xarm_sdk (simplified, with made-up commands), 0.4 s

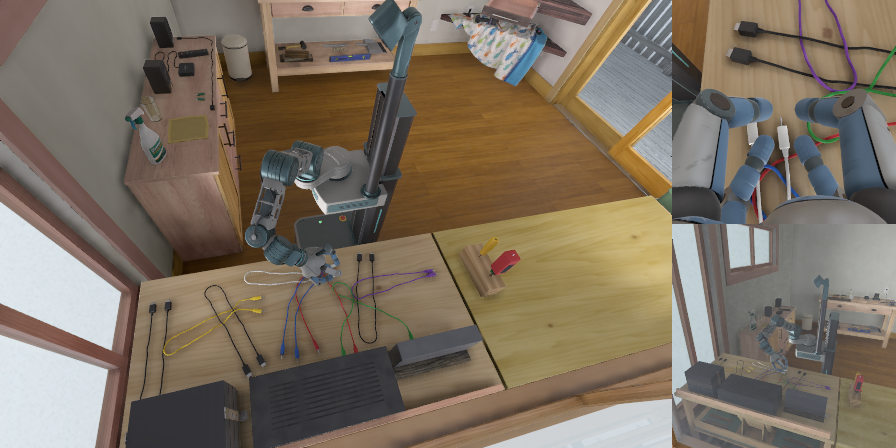R 188 483 60, -69 5 -72, 56 67 -49, 38, tips 0 -28 158, 28 0 158, 0 28 158, -28 0 158. Base. Camera 362 961 1083, -19 -54 -82, -97 24 7
arm.set_servo_cartesian([187.7, 483.1, 59.9, -145.8, -29.2, 121.7])
arm.set_gripper_position(199)
arm.move_thumb(0.0, -28.2, 157.7)
arm.move_index(28.0, 0.0, 157.5)
arm.move_middle(0.0, 28.3, 157.7)
arm.move_ring(-28.0, 0.0, 157.7)
base.move(0.0, 0.0, 0.0)

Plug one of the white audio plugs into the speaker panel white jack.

arm.set_servo_cartesian([188.9, 483.1, 34.8, -153.2, -24.1, 132.2])
arm.move_thumb(0.0, -27.9, 157.7)
arm.move_middle(0.0, 28.4, 157.7)
arm.move_ring(-28.1, 0.0, 157.6)
